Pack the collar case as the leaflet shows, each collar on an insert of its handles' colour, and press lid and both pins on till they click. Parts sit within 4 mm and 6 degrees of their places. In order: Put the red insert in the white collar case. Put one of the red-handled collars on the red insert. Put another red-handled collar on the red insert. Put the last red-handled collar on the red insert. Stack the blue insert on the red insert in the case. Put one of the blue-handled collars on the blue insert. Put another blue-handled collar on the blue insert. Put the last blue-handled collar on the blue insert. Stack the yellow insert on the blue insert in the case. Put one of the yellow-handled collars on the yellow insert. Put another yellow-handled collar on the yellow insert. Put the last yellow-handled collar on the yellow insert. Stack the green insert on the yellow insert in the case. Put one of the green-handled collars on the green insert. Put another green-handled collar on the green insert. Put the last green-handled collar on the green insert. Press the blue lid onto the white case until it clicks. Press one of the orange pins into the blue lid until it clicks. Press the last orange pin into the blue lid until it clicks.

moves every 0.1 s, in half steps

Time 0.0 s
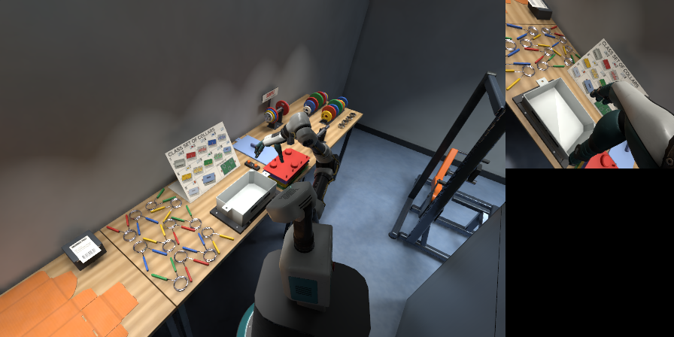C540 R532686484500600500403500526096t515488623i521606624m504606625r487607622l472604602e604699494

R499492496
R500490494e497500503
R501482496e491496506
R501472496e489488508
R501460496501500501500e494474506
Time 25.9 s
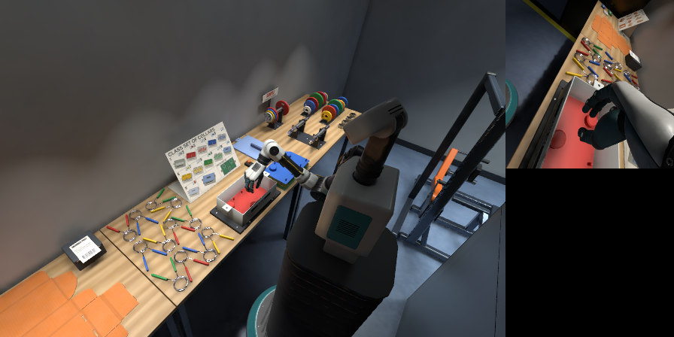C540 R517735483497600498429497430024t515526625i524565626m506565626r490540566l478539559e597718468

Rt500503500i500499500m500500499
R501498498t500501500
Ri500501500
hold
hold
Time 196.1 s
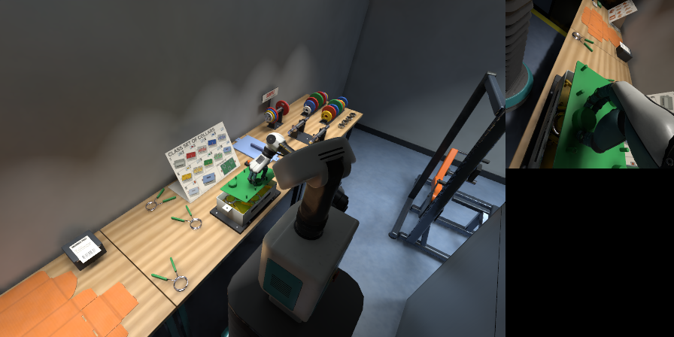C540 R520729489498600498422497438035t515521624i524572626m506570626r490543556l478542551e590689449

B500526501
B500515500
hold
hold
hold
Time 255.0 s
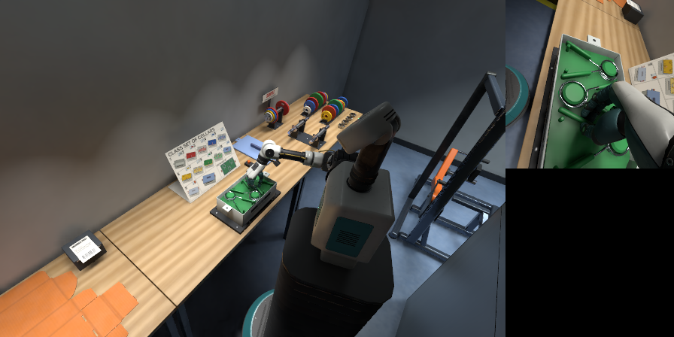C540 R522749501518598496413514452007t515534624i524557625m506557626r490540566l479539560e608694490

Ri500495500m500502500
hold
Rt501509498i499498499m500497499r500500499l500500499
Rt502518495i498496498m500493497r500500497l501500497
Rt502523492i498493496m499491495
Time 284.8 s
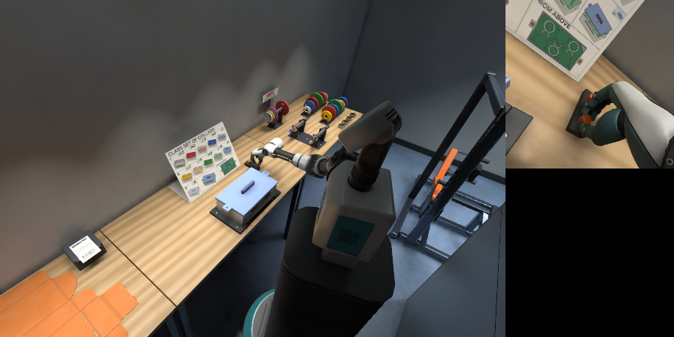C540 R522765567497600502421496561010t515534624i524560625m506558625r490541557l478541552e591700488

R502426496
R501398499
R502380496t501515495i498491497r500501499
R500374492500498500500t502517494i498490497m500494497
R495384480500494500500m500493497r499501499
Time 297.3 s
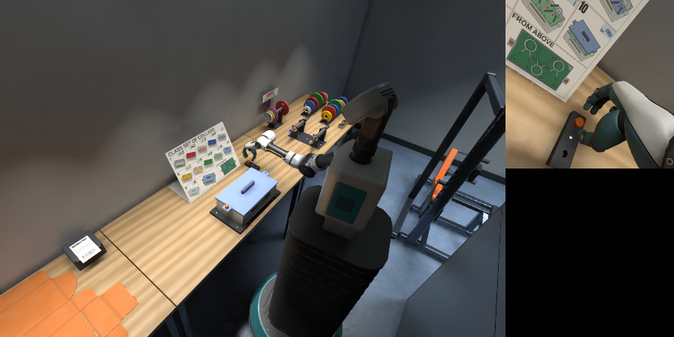C540 R511760575498600501421497561034t515522624i524571625m506571625r490540566l479539560e586709500

hold
hold
R500502497502500501500t501501500i499499500
R500510497t501507499i499497500m500497500r500500499l500500499
R501520498t500501500i500499500m500500501r500501500
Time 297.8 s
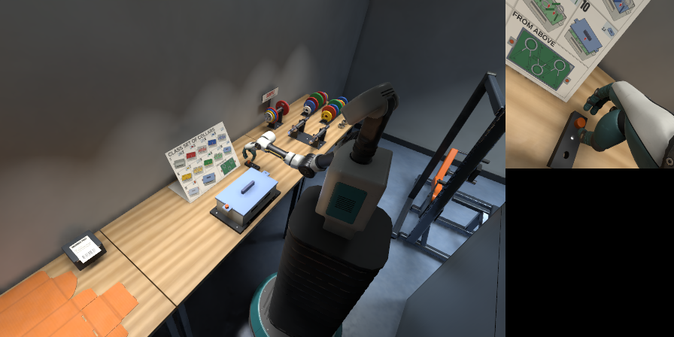C540 R511761575497600502421496561029t515526624i523570625m506570625r490540566l479539559e585709500

R501524498t500507499i500497499m500497499r500500499
R501522498t500500501i500498500m500497500r500500501
R500516497t500504499m500497499r500500499
Rt500498501m500499501r500500501l500500501
Rt500505499i500498500m500498500r500500499l500501500
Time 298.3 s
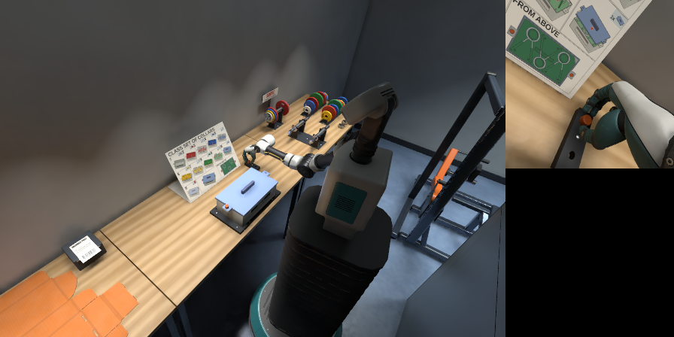C540 R511766575497600502421496561024t515528624i523567625m506567625r490540566l478539560e584708499

Rt500498501i500499500m500500501r500500501
Rt500503500i500496500m500495500
Rt500502500i500496500l501500500
Rt500504500i500496500m500495500
Rt500503500i500495500m500495500
Rt500503500i500496500m500495500
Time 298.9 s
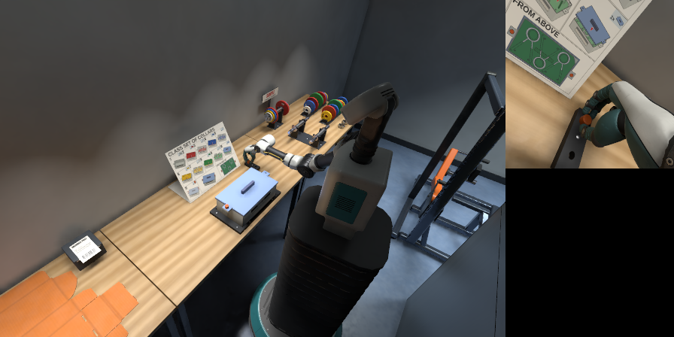C540 R511766575497600502421496561015t515532624i523562625m506561625r490540566l479540559e584708499

Rt500499500i500495500m500499500
Rt500501500i500499500m500499500
Rt500507498i500498499m500496498r500500499
Rt501514496i499496498m499493497r500500497l500500497
Rm499494497
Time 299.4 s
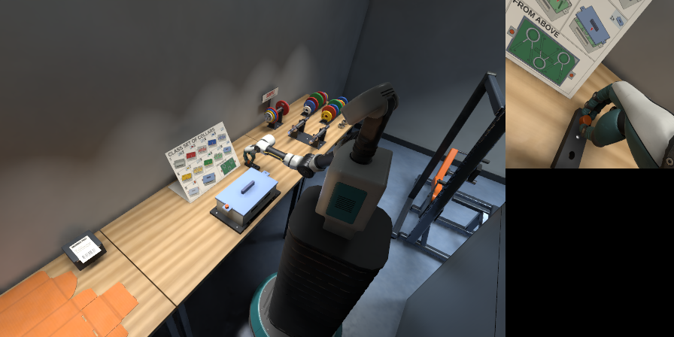C540 R511766575497600502421496561012t515533624i524559625m506559625r490540565l479540559e584708499

Ri499495499r500500497
Rt501511497r500500497l501500498
Ri499494498l501501498
Rr500500497l501501498
Rr500500497l500500498
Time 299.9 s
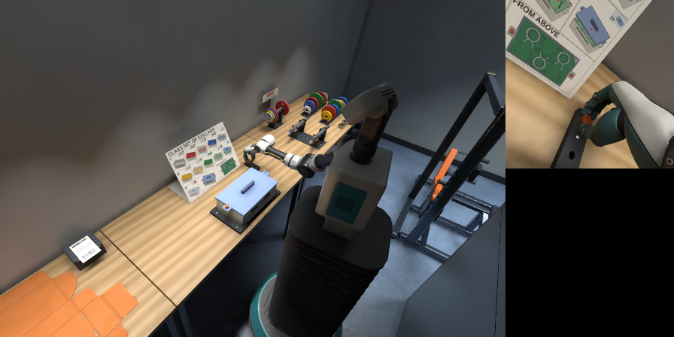C540 R511766575497600502421496561011t515533624i524559625m506559625r490540561l479540555e584708499

hold
R502490497r500501497l500500498
R502478497
R501454498
R500430497t500511497r499501499l500501499
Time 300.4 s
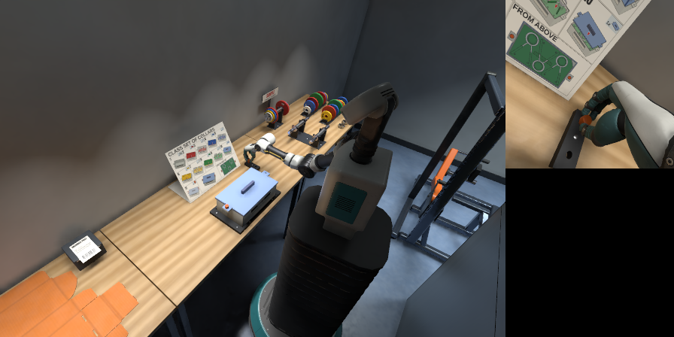C540 R511762575497600502421496561011t515533624i524559625m506559625r490541557l479540552e585709500

R500406497
R501386496
R502376494t501513496m500494498r500502499l500501499
R507382485t501515495i499493498m500493497
R519414459t501516495m500492497
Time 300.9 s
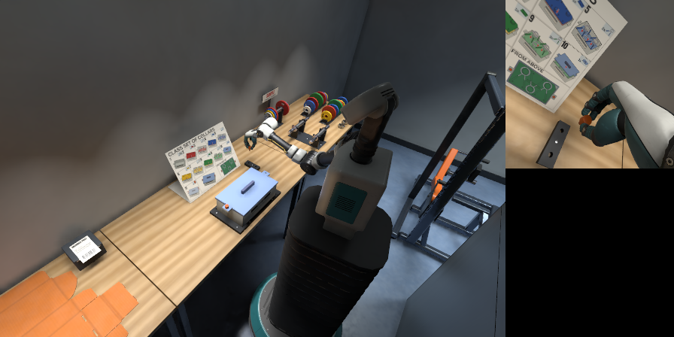C540 R511738574497600503421496561011t515533624i524559625m506559625r490542556l478542551e588707504

R533444432501500498500
R546476404i498492497
R553490392
R556498384
R554500385
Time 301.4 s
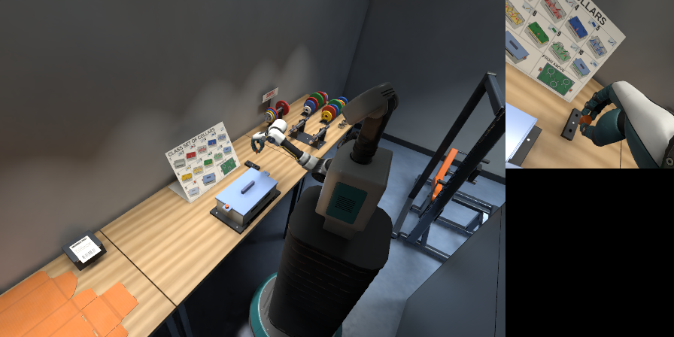C540 R523728551497600504421495561010t515534624i523559625m506559625r490543556l478542551e605716496

R554502385
R550504389
R539518414
R526532440498502499500
R513536470
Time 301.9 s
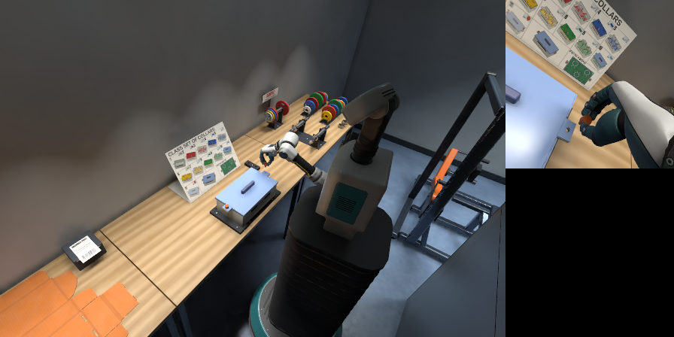C540 R534732528497600504421495561010t515534624i523559625m506559625r490543556l478542551e615724478

R504530488498500499500t501510496i499495498m500494497
R498518499
Rt501511497
Rm500495498
hold
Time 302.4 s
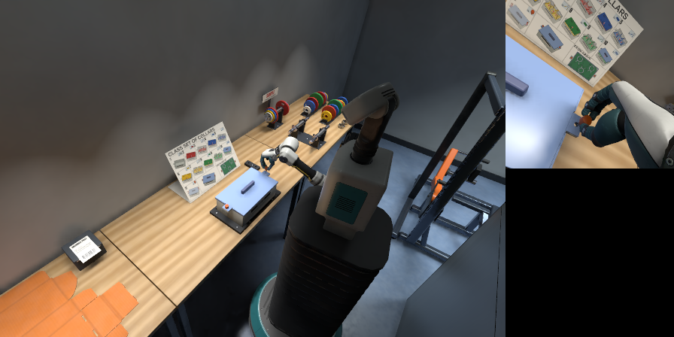C540 R535736527497600503421496561011t515533624i523559625m506559625r490543556l478542551e617725475

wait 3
R498498499
hold
hold
R498502499
R498506499
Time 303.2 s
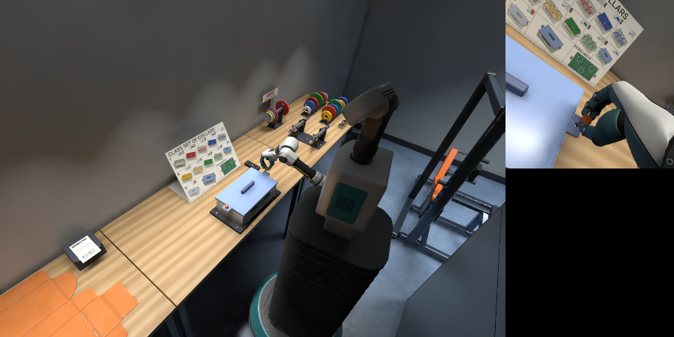C540 R534737527497600503421496561011t515533624i523559625m506559625r490543556l478542551e617725475

R498512499
R498514499
R498516499
R500514497
R500510497
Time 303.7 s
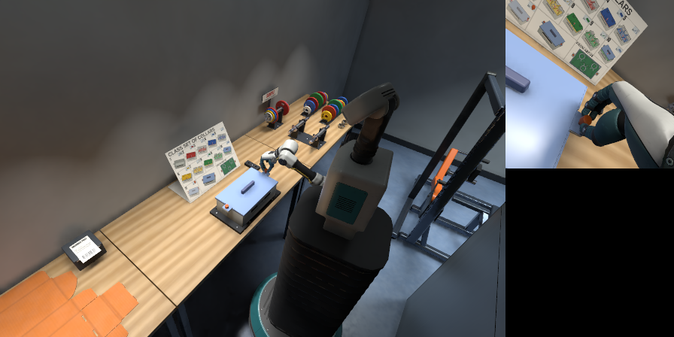C540 R534741527498600503421496561011t515533624i523559625m506559625r490543556l478542551e618725474

R498506499t500512496m500494498
Rt501514495i499494498m500493497
R498504499t501516495i499493498
Rt501516495m500492497
hold
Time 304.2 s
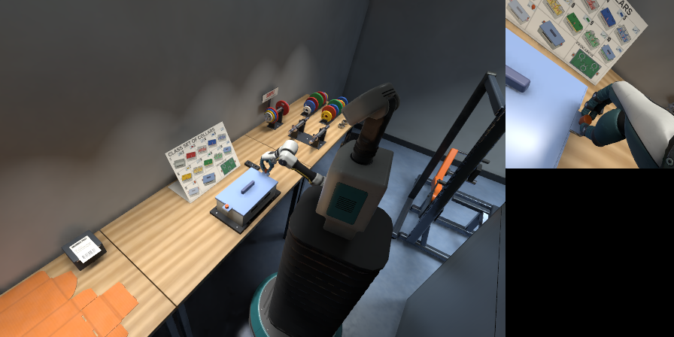C540 R534741527497600503421496561010t515534624i524559625m506559626r490543556l478542551e618725474

hold
R497508498t501518494i498491497m499490496
R497512498
R498520499t502518493m499490495
R500522497
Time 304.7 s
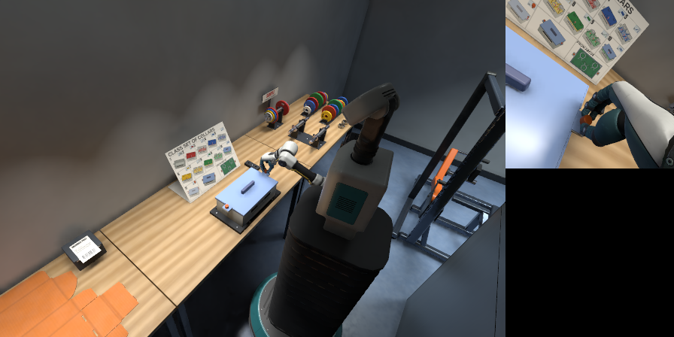C540 R534743527497600503421496561010t514534624i523558625m506559625r490543556l478542551e618725473

R500526497
R498526499
hold
hold
R498512499
R498504499
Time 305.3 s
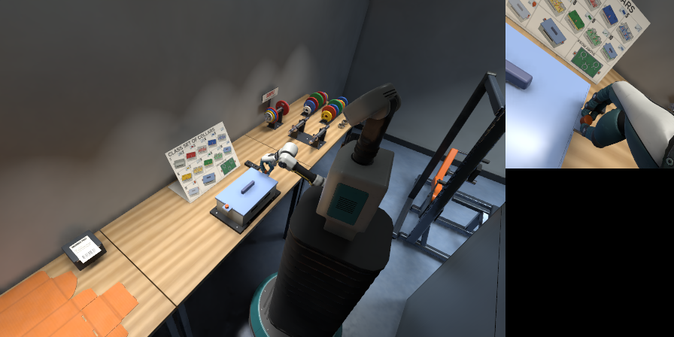C540 R534744526497600503421495561009t515533623i523558625m506558624r490543556l478542551e619725472

R498498499
R498494499
R498494499
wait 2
Rt501510497i499496498m500495498
R498496499t500499500i500499500m500499500
Rt500498500i500502500m500502500
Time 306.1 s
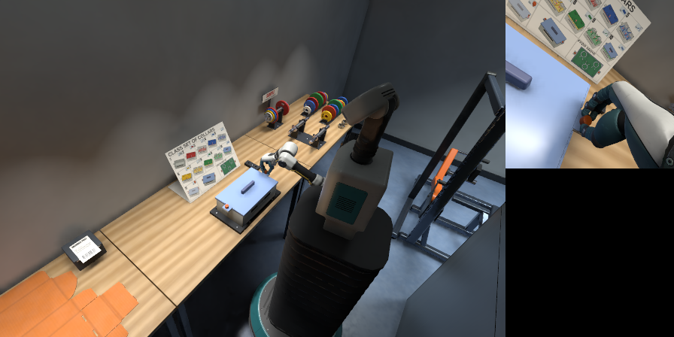C540 R534744527497600503421496561012t515531624i524558625m506559625r490543556l478542551e618725472

Rt500496500i500504500m500504500
R498498499t500494500i500509500m500508500r500499502l500499501
Rt500494500i500508500m500508500r500497503l501497503
Rt500497500m500505500r500499505l500499504
Rr500499503l501498504
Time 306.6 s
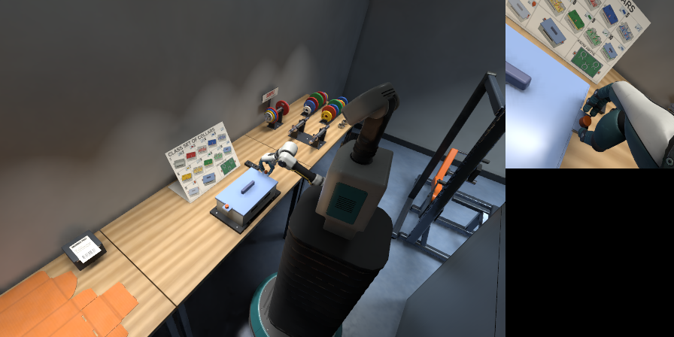C540 R534744527497600503421496561027t515525624i524568625m506568625r490541560l478540554e618725473

Rm501500500r500500502l501499506
Rr500501504
R500496497t500497500i500503500m500504500r500500504
R500488497r500500503
R500472497i500503500
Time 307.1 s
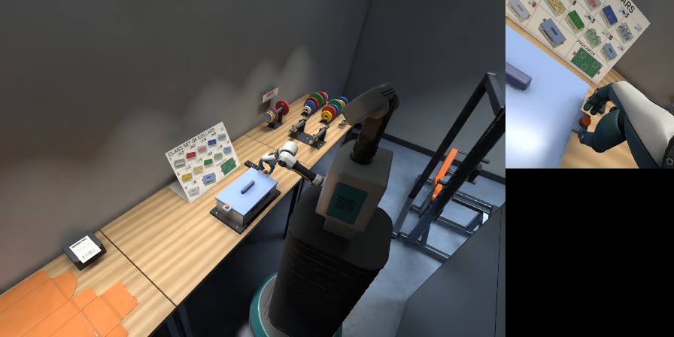C540 R534742527497600503421496561033t514523624i524570625m506571625r490541565l479539559e618725473

R498450499r500499501
R496428499t501488500i500513500m500512500
R490408503t501482500i500518500m500518500r500499501
R486402505r500500501
R480402507t500491500
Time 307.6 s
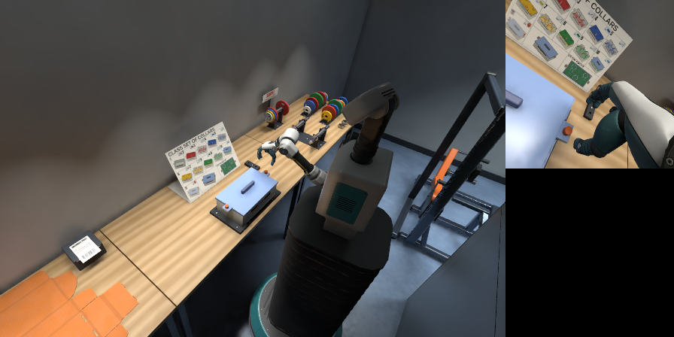C540 R533722528497600503421496561067t515506624i524588625m506588625r490540566l479539559e611723481

R480416507
R482436504
R489460501
hold
hold
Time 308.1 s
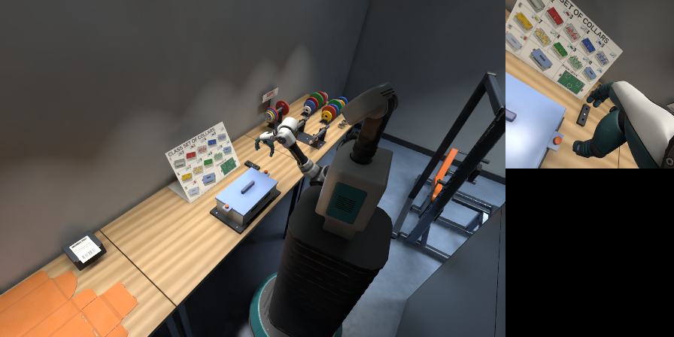C540 R529711529498600503421496561070t515504624i524589625m506589625r490540566l479539559e599720487

hold
hold
hold
hold
hold
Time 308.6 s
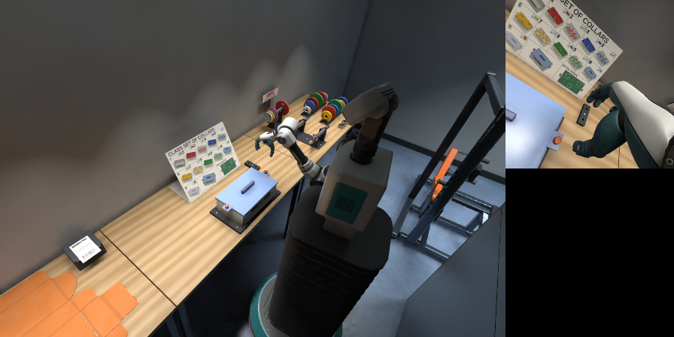C540 R530711529498600503421496561070t515504624i524589625m506589625r490540566l479539559e600720487

hold
hold
hold
hold
hold
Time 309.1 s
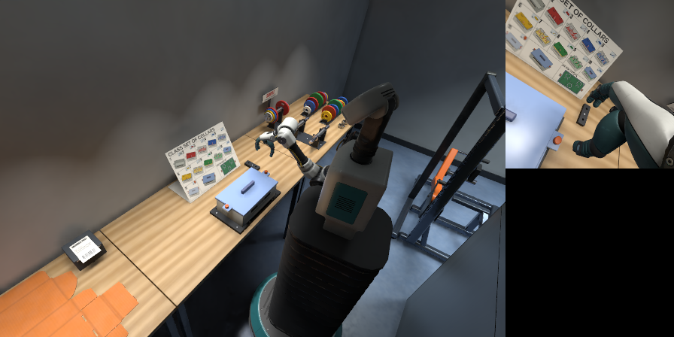C540 R530711529498600503421496561070t515504624i524589625m506589625r490540566l479539559e600720487

done
